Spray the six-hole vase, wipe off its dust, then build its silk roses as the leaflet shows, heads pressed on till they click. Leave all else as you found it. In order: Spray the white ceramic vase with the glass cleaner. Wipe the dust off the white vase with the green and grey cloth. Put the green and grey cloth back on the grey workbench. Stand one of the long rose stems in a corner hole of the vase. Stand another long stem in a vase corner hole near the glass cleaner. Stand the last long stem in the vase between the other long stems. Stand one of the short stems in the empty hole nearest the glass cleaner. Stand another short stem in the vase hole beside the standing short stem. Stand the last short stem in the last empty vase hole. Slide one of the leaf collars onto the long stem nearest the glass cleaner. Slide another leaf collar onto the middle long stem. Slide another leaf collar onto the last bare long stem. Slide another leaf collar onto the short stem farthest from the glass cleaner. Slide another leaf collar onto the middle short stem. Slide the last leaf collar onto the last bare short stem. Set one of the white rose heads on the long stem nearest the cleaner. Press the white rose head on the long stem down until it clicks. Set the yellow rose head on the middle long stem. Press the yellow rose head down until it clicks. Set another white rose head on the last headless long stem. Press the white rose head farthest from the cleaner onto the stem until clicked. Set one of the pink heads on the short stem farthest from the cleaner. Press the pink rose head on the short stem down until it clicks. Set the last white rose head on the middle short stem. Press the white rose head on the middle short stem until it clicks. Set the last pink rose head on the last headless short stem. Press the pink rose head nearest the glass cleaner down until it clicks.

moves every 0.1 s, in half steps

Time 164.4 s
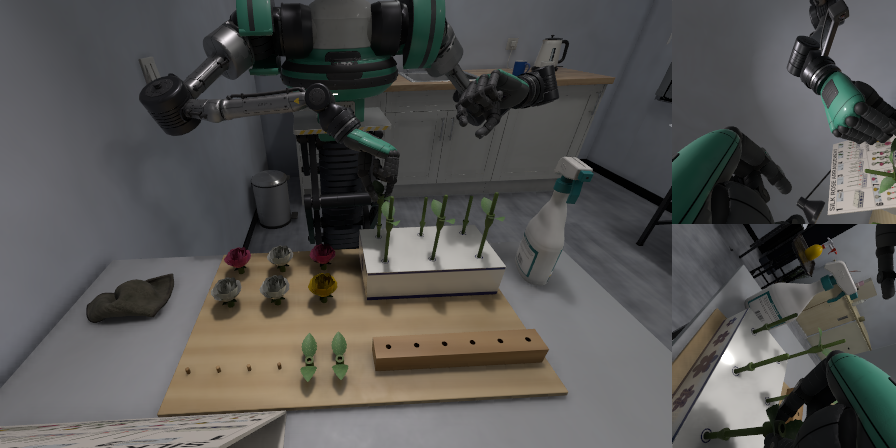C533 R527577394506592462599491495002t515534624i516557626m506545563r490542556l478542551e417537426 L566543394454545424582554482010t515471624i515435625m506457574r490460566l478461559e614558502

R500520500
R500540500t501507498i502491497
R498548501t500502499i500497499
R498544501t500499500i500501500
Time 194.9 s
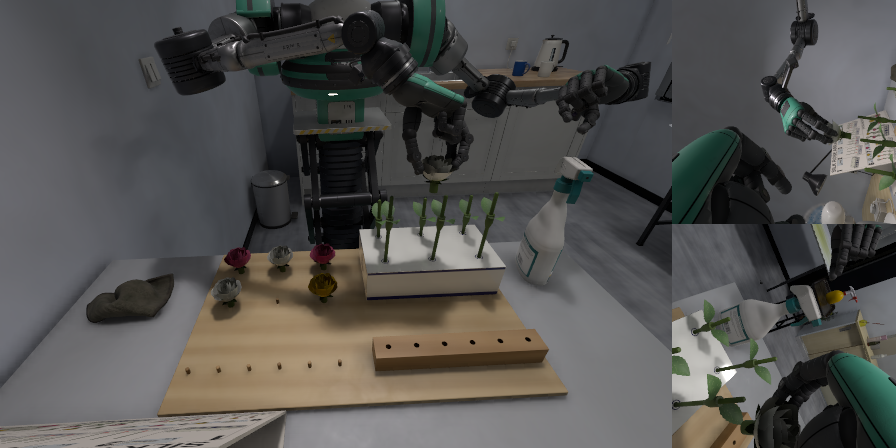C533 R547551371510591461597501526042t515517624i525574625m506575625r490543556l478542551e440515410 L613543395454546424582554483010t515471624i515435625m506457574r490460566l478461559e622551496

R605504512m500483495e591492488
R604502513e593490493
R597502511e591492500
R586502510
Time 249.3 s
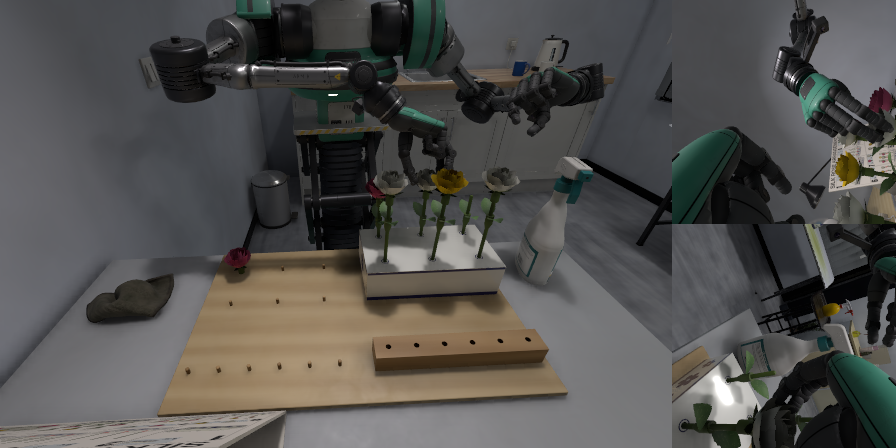C533 R549567395517589458596494526042t515518624i524575626m506575625r490543556l478542551e435518412 L589543394454546424583554483010t515471624i515435625m506457574r490460566l478461559e617556501

R500508500
hold
hold
R500512500
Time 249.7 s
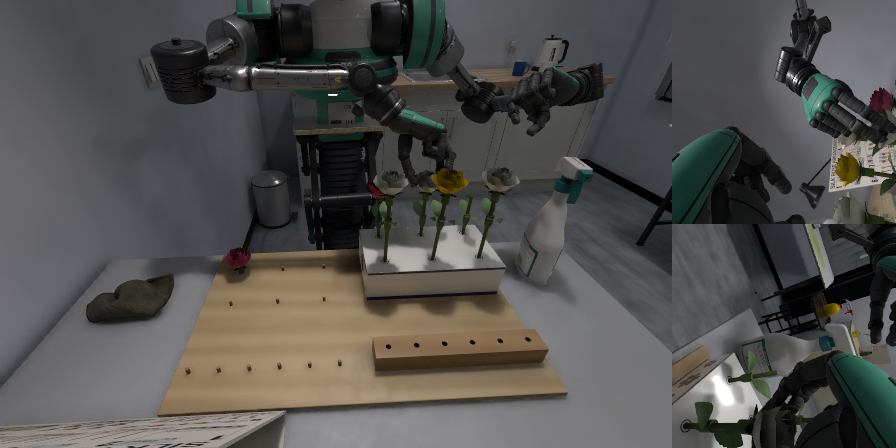C533 R549568395517589458596494526042t515518624i524575626m506575625r490543556l478542551e435519412 L589543394454546424583554483010t515471624i515435625m506457574r490460566l478461559e617556501

R500518500
R500516500
hold
R498510501
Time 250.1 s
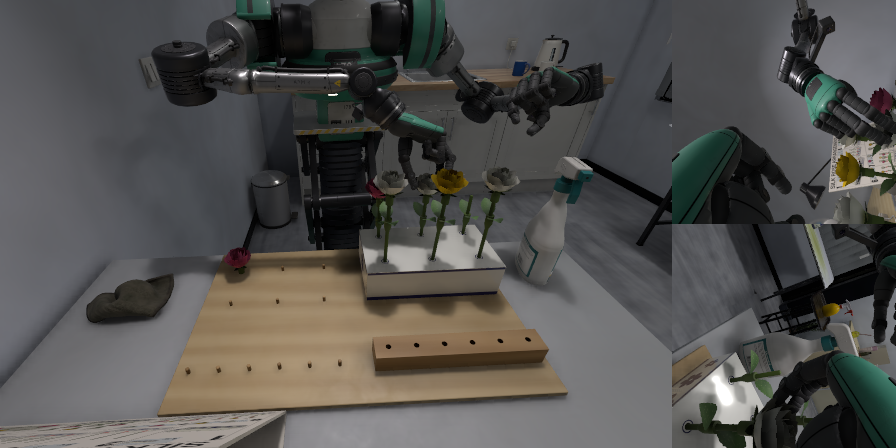C533 R549569395517589458596494526042t514518624i524575625m506575625r490543556l478542551e435520412 L589543394454546424583554483010t515471624i515435625m506457574r490460566l478461559e617556501

hold
Rt504525494i498486497m501488497
R500504500t501509499i499495499m500496499
R500500500503500503500t500499500i500501500m500501500
R502498499507500505500t500499500i500501500
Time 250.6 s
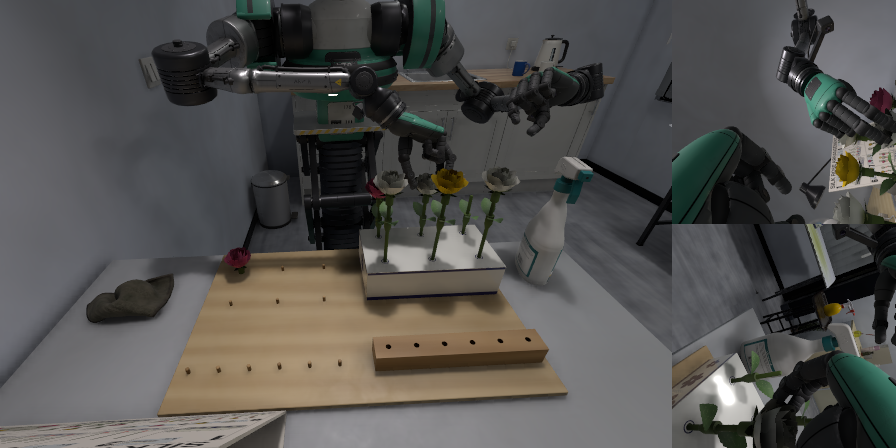C533 R549569395516590459596495526045t513516624i524576626m505576625r490543556l478542551e435520412 L589543394454546424583554483010t515471624i515435625m506457574r490460566l478461559e617556501

R500498497512498505500t500499500i500502500m500502500
R502496496520498509500t500499500i500502500m500502500
R501494494527498511500t501495500i500506500m500506500r500499501l500499501
R503490495530498511500m501506500r500497503
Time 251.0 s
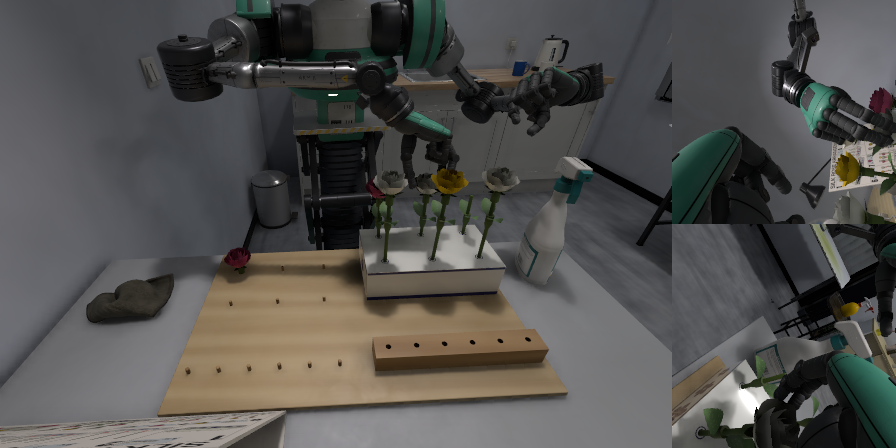C533 R549569395511595472596497527050t514514624i524579626m505579625r490543556l478542551e439518411 L589543394454546424583554483010t515471624i515435625m506457574r490460566l478461559e617556501

R503490495530498511500t501497500i500503500m501504500r500498506l501498505
R502490496529498513500t501500500m501500500r500499504l500499504e532492495
R502492496527498511500t501501500r500500503l500499503e532494495
R502492496522498508500r500500502l500499504
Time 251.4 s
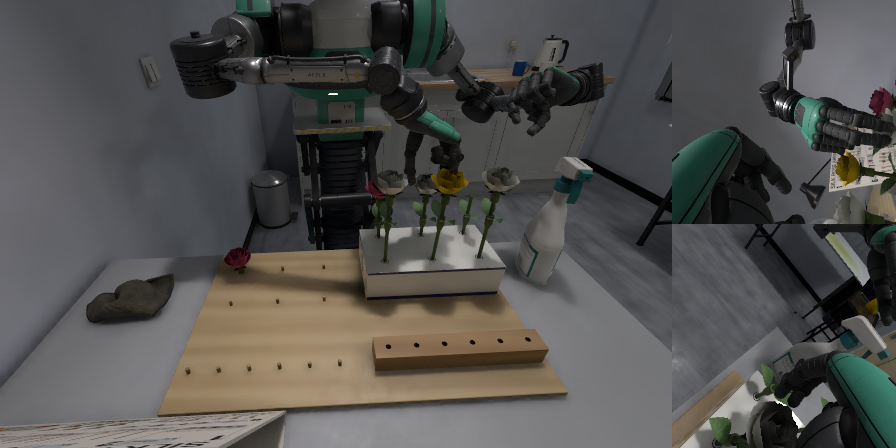C533 R550567395503600493596500528056t515511624i524582626m507582625r490540561l478540555e445517410 L589543394454546424583554483010t515471624i515435625m506457574r490460566l478461559e617556501

R502496499516498507500t500501500l501499504
Rr500500502
Rr500500502
R500500500500500500500r500500502
Rt500505500i499495500m500495500r500500502
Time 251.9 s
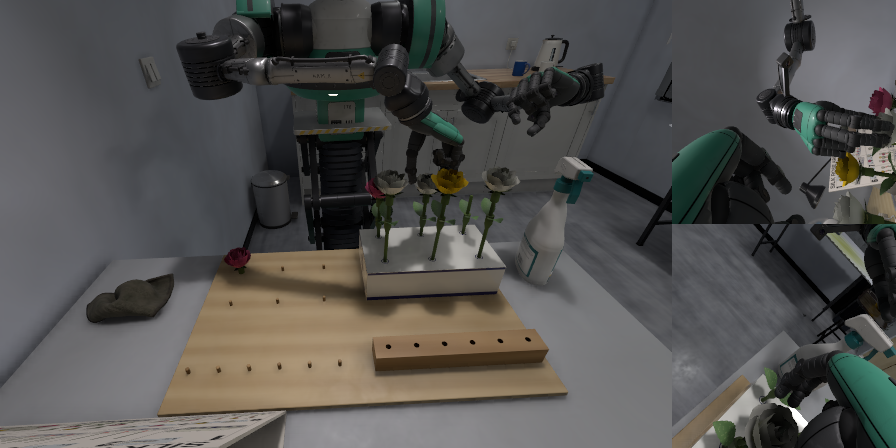C533 R550567395499600500596501529055t515512624i524582626m507582625r490540564l479539559e448517409 L589543394454546424583554483010t515471624i515435625m506457574r490460566l478461559e617556501

hold
Rt500505500i500495500m500495500
Rt500504500i500495500m500495500
Rt500504500i500495500m500495500
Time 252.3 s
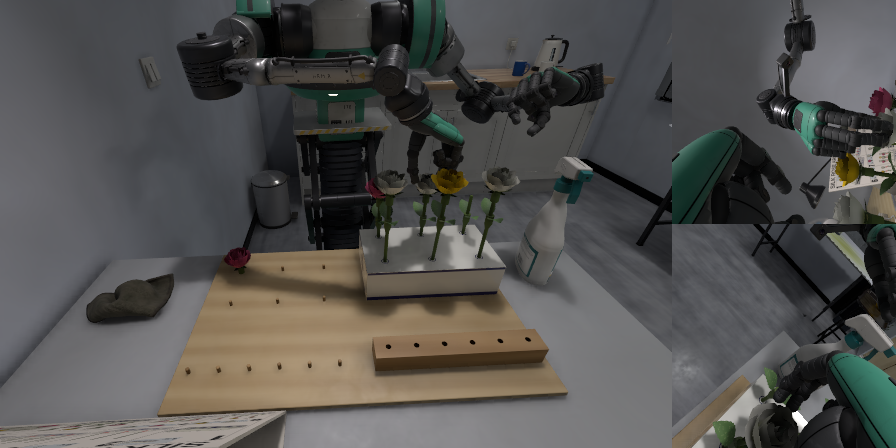C533 R550567395499600500596501529044t515517625i524576626m507576625r490540566l479539559e448517409 L589543394454546424583554483010t515471624i515435625m506457574r490460566l478461559e617556501

Rt500504500i500496500
Rt500507499i500496499m500496499
Rr500500499l500500499
R499502498t501508499i500496499m500495499r500500498l500501498
R497508500
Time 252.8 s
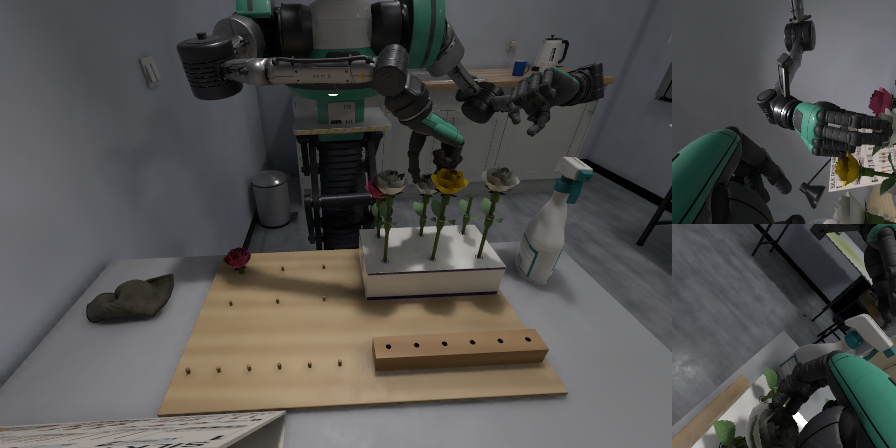C533 R550567395499600500596501529037t515520624i524571625m507573625r490540565l479539558e448517410 L589543394454546424583554483010t515471624i515435625m506457574r490460566l478461559e617556501

R498512501r500500498
R498518501t500507499l500500499
R500520500r500501499
Rr500501499l500500499
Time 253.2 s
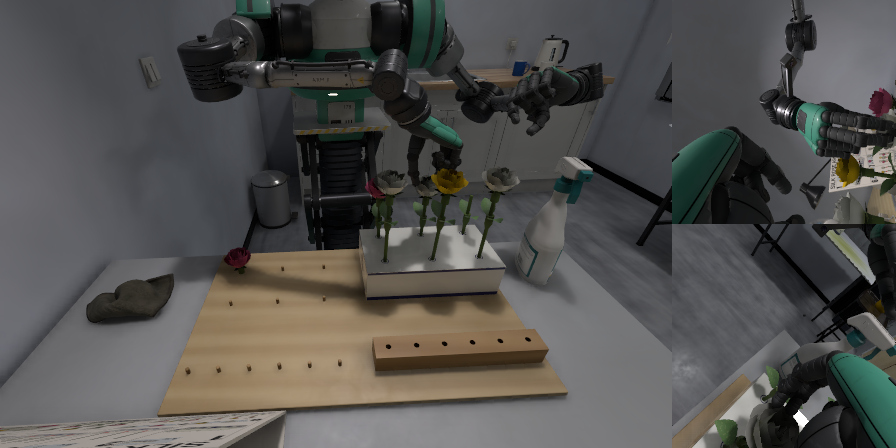C533 R550568395500600500596500529036t515520624i524571625m507573625r490541563l478540557e448518410 L589543394454546424583554483010t515471624i515435625m506457574r490460566l478461559e617556501

hold
Rr500500499l501500499
hold
R498508501t500503499i500499500m500497499 L526500500
R500502500t501500500i500499500m500499500r500500501l499500501 L570500500e512486490
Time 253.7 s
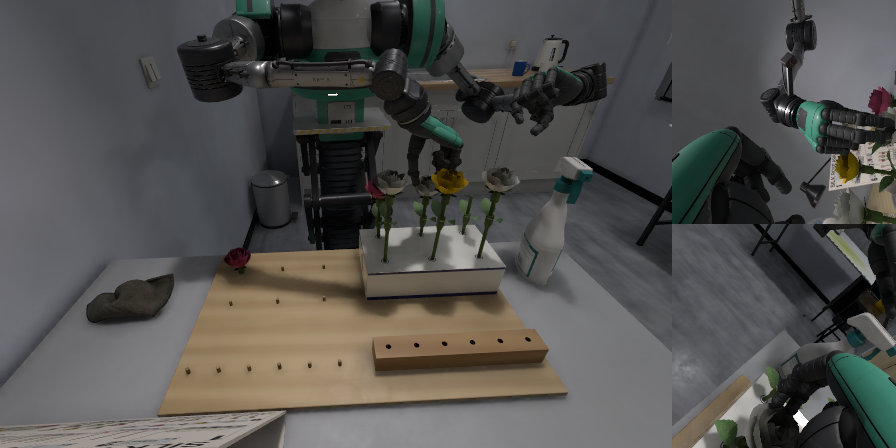C533 R550568395500600500596500529037t515520624i524571625m507573625r490541562l479540556e448518410 L593543395454546424583554483010t515471624i515435625m506457574r490460566l478461559e617556501

R500490500t500499500i500501500m500501500 L601500500e520478483
R501472502t500499500i500502500m500502500 L612500501e523474478
R486460501t500497500i500504500m500504500 L588500503e519478479
R457454501t500492500i500510500m500509500r500500502l501500501 L543498501e510488490
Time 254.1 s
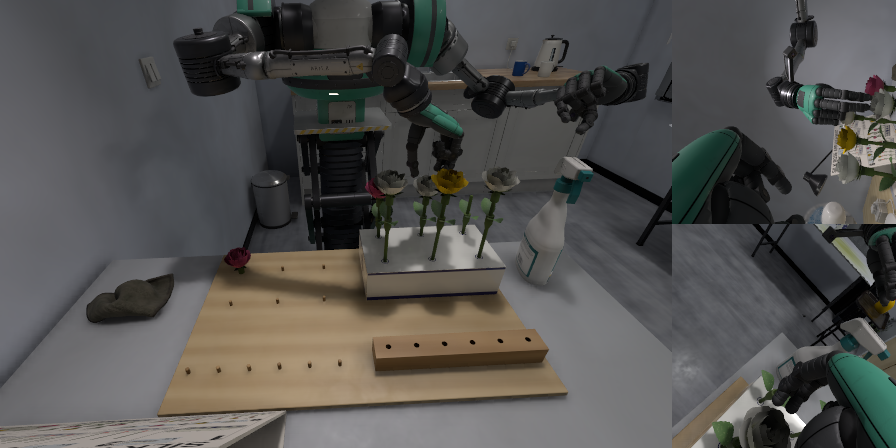C533 R548562395499600500596501529042t515518624i524574625m507576625r490541563l478540557e447516409 L613543395454545424582554483010t515471624i515435625m506457574r490460566l478461559e621551497

R428464500t500487500i500515500m500513500l501500502 L507498499499500498500e503496497
R406482502i500513500m500512500
R396492503r500500502
R396496503t500497500e412500531
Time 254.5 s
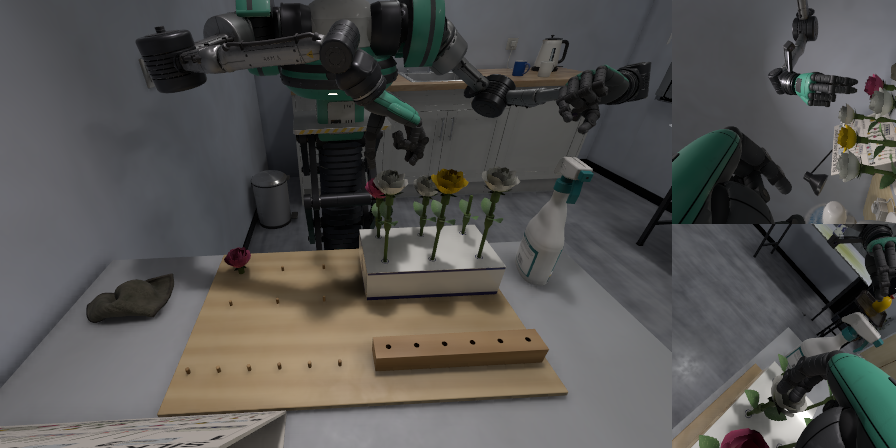C533 R531558395500600500596500529066t515506624i524587625m507588625r490541565l479540559e430514413 L613543395454545424583554482010t515471624i515435625m506457574r490460566l478461559e622551496

R396498503l500499501e414496537
R396498503e415494544 L501500502
R396504503498502501500
R396516503496506501500
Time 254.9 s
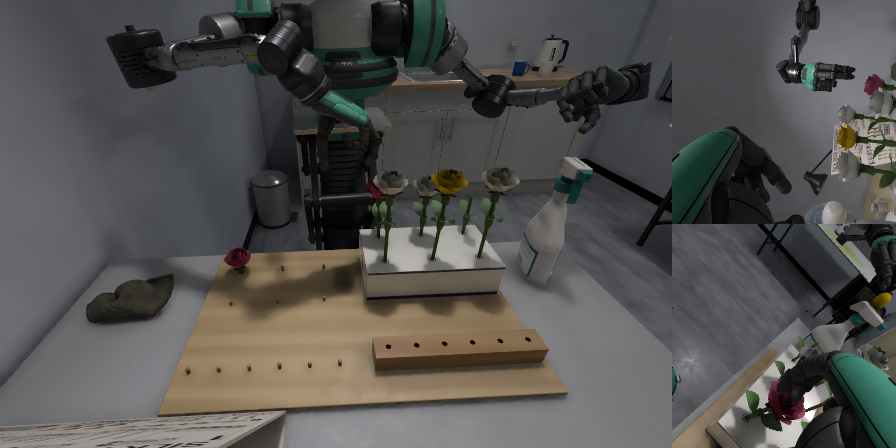C533 R506559395500600498596501528068t515505624i524588625m507589625r490541566l478539560e412514422 L613543395454545424583554482010t515471624i515435625m506457574r490460566l478461559e622551496

R400530502491512502500
R405542501487518500500
R409552500483520501500
R412558500480522501500
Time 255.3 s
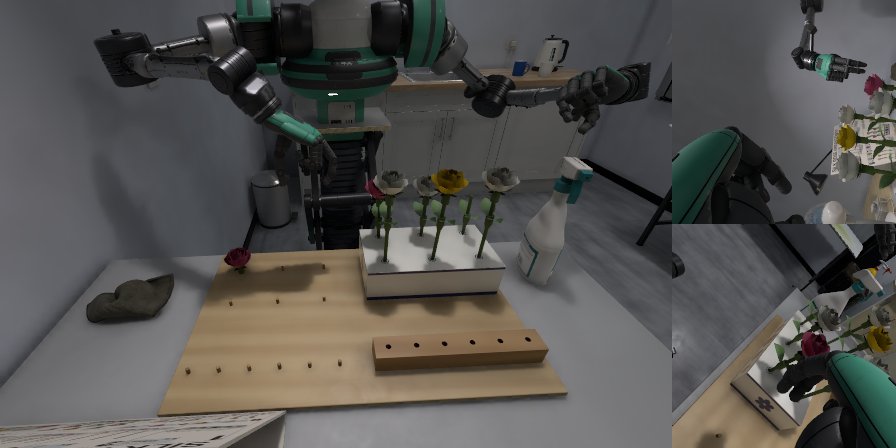C533 R486568394499599488599503515068t515505624i524588625m507589625r490541566l478539560e395515438 L613543395454545424583554482010t515471624i515435625m506457574r490460566l478461559e622551496

R415560500480522501500
R415560500482522500500
R416558499482522500500
R416558499479522499500
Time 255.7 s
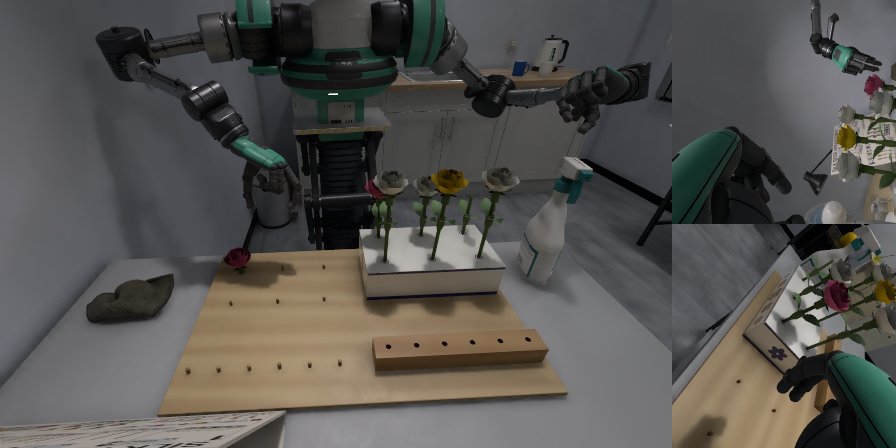C533 R470579394497597476600503500068t515505624i524588625m507589625r490541566l478539560e385514456 L613543395454545424583554482010t515471624i515435625m506457574r490460566l478461559e622551496

R415560500479524499500
R415560500480524501500
R425554500483520501500
R442542501486516501500
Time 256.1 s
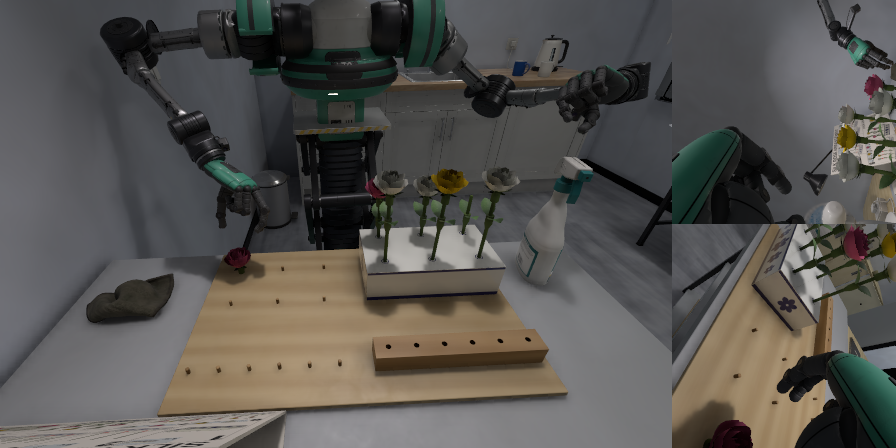C533 R450593393491592462598502481068t515505624i524588625m507589625r490541566l478539560e381510469 L613543395454545424583554482010t515471624i515435625m506457574r490460566l478461559e622551496

R463526499490510500500
R484510500
hold
hold
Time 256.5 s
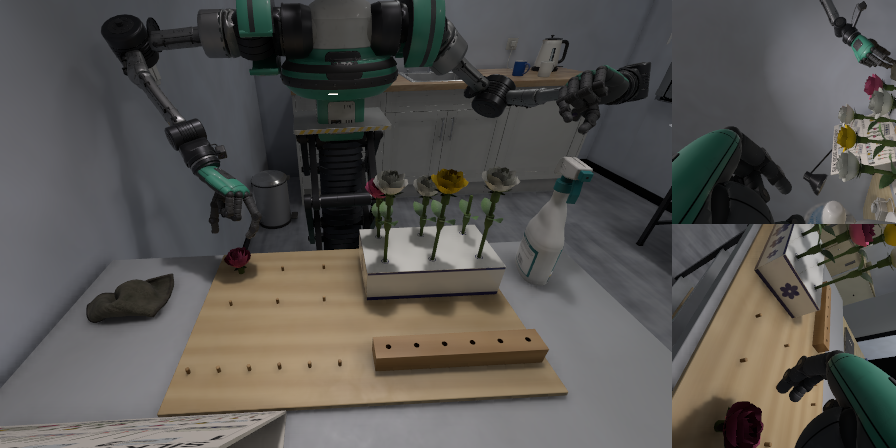C533 R447595393490591459598501478068t515505624i524588625m507589625r490541566l478539560e381509471 L613543395454545424583554482010t515471624i515435625m506457574r490460566l478461559e622551496

R502524490
R503548482t500503500i499495500m500497500
R504556483t500506500i499493500m500495500
R501550489
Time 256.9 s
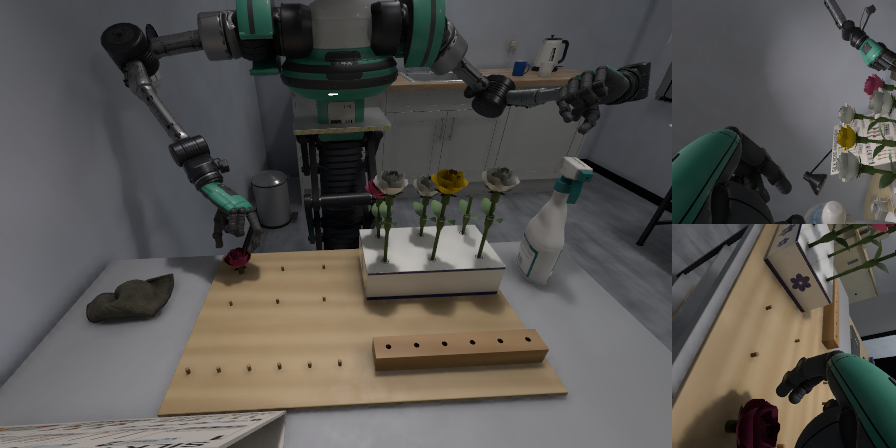C533 R448603390490591460598501478063t515507624i524584625m507586625r490541566l478539560e382513466 L613543395454545424583553482010t515471624i515435625m506457574r490460566l478461559e622551496

R501538494t500505500i500494500m500495500
R500526500t500505500i500495500m500495500
R500514500i500495500m500495500
Rt500504500i500496500m500495500
